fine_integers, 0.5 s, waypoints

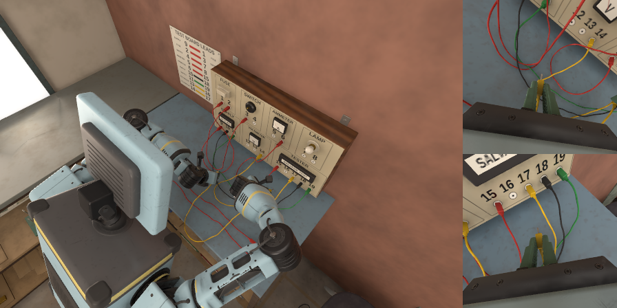R 608 -175 102, 62 -20 -76, -31 -95 -1, 12. L 515 48 108, 64 5 -76, 32 -93 20, 12. Base. Camera 113 -419 1099, 44 40 -81, 68 -74 0
60799,-17546,10203,28140,-4564,10433,1186,51543,4756,10766,28209,5704,10484,1183,0,0,0

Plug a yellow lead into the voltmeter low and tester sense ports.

65858,-17400,10162,29127,-1461,10904,0,61517,1872,10006,27624,2817,10288,0,98,5,1
